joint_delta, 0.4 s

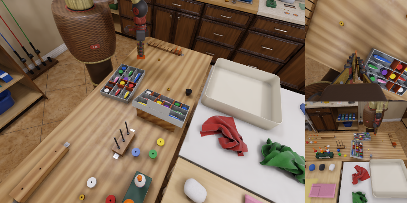R joints -38 15 49 101 2 15 -35, 366 266 106, -1 1 -100, 94 -33 -1, 2. Torso joints 419. Base. Camera 1139 -46 707, -52 29 -81, 43 90 5

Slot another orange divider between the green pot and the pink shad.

R646475516541484468564498 B500500500
